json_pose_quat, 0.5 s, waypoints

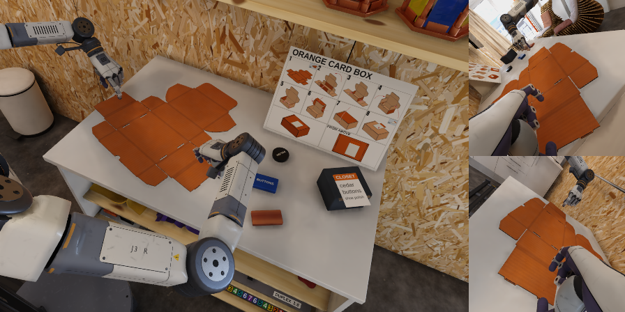R 551 -164 43, 0 10 -99, 3 99 10, 30, tips 16 16 107, 17 77 109, 6 44 74, -10 40 66, -21 39 60. L 547 337 44, 0 -11 -99, -4 99 -11, 46, tips 16 -16 107, 24 -109 111, 6 -44 74, -10 -40 66, -22 -39 59. Base. Camera 124 -576 823, 52 38 -77, 67 -74 8
{"right": {"position": [0.551, -0.164, 0.043], "rotation": [0.000, 0.015, 0.999, 0.052], "gripper": 0.030, "thumb": [0.016, 0.016, 0.107], "index": [0.017, 0.077, 0.109], "middle": [0.006, 0.044, 0.074], "ring": [-0.010, 0.040, 0.066], "little": [-0.021, 0.039, 0.060]}, "left": {"position": [0.547, 0.337, 0.044], "rotation": [0.001, -0.020, 0.998, -0.054], "gripper": 0.046, "thumb": [0.016, -0.016, 0.107], "index": [0.024, -0.109, 0.111], "middle": [0.006, -0.044, 0.074], "ring": [-0.010, -0.040, 0.066], "little": [-0.022, -0.039, 0.059]}, "base": [0.000, 0.000, 0.000]}

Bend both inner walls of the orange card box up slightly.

{"right": {"rotation": [0.000, 0.015, 0.999, 0.051], "gripper": 0.033, "thumb": [0.015, 0.016, 0.107], "index": [0.023, 0.085, 0.114], "middle": [0.007, 0.044, 0.074], "little": [-0.021, 0.040, 0.060]}, "left": {"gripper": 0.051, "thumb": [0.015, -0.016, 0.107], "index": [0.025, -0.122, 0.108], "little": [-0.021, -0.039, 0.060]}}
